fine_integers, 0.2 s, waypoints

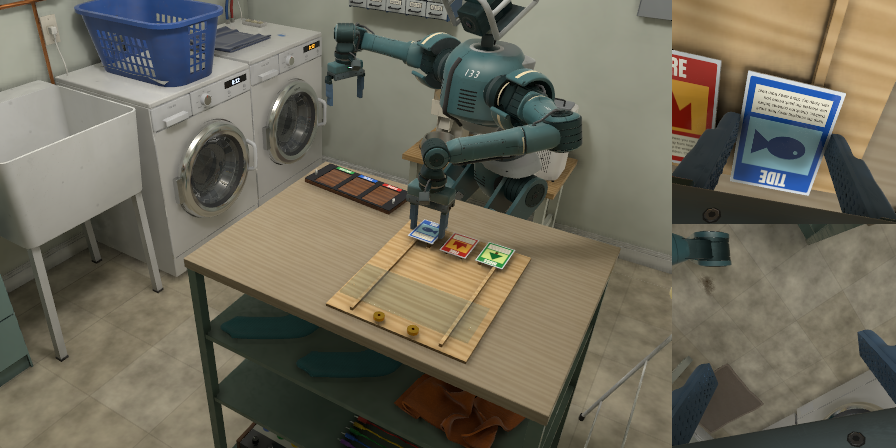R 382 -244 160, -1 1 -100, 99 16 -1, 110. L 466 385 39, 0 1 -100, 51 -86 -1, 67. Base. Camera 1259 1448 875, -38 -76 -53, -90 44 1
38227,-24354,15957,-20259,-23866,-1,11000,46648,38531,3931,-30240,-8216,-70,6720,0,0,0

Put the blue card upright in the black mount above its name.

38227,-24343,15964,-20260,-23865,-6,11000,46812,36678,6022,-30883,-5318,-73,6340,-1,1,0
